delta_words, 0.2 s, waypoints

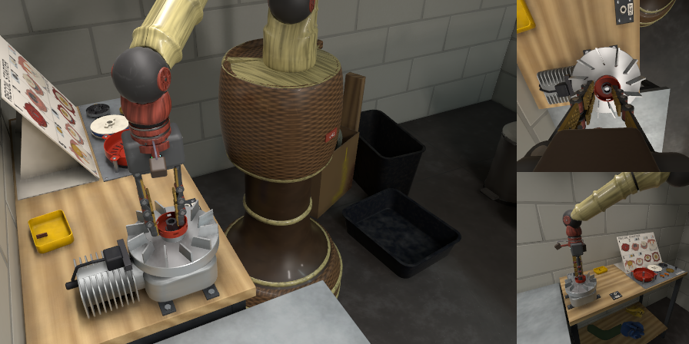R -169 569 654, 1 100 1, 95 -1 32, 36. Base. Camera 718, 0 58 81, 100 0 0

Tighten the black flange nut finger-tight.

R left 1 away 2 cw 10 tipleft 1 close 13 B500500500
